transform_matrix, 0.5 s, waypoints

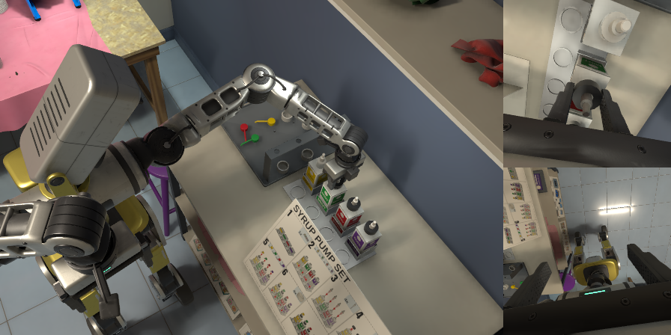R 340 -25 586, 0 0 -100, 0 -100 0, 110. L 291 639 155, 0 0 -100, 7 100 0, 37. Base. Camera 642 -20 1302, -40 36 -84, 62 78 4
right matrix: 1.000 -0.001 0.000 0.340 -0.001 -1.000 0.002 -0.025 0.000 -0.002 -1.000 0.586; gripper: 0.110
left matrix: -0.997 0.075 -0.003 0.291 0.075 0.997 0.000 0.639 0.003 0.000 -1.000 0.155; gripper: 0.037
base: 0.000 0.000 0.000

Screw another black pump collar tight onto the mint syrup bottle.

left matrix: -0.902 0.433 -0.004 0.291 0.433 0.902 0.002 0.639 0.005 0.000 -1.000 0.155; gripper: 0.000
